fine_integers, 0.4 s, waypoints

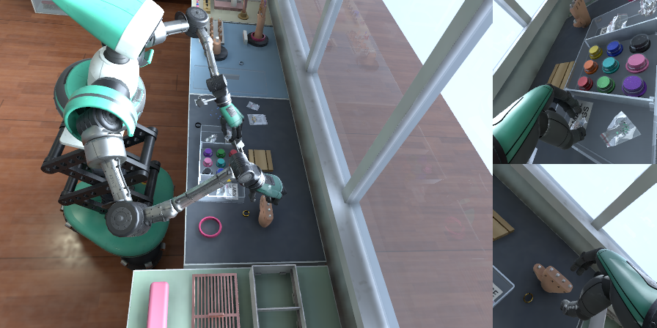R 580 -341 926, 0 1 -100, 97 26 0, 54, tips 15 12 124, 24 81 125, 7 81 125, -10 40 66, -21 39 60. L 472 34 786, 1 0 -100, -74 67 0, 24, tips 15 -27 125, 24 -66 125, 7 -66 125, -10 -40 66, -22 -39 59. Base. Camera 398 -930 1827, 11 62 -78, 99 0 14
58002,-34087,92612,-19112,-24838,-34,5413,1508,1208,12413,2388,8127,12522,656,8114,12524,-972,3982,6650,-2090,3912,5973,47171,3358,78609,-12669,28668,10,2391,1496,-2721,12460,2419,-6624,12510,667,-6600,12545,-956,-4022,6599,-2158,-3946,5934,0,0,0

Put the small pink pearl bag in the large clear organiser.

58001,-34090,92610,-19112,-24838,-33,5361,1522,1218,12400,2378,8083,12497,654,8124,12546,-979,4024,6600,-2063,3915,5978,47589,4375,82065,-11072,29333,-1,3329,1496,-2221,12461,2419,-7125,12510,668,-7100,12545,-958,-4027,6527,-2144,-3946,5939,-6,6,-1
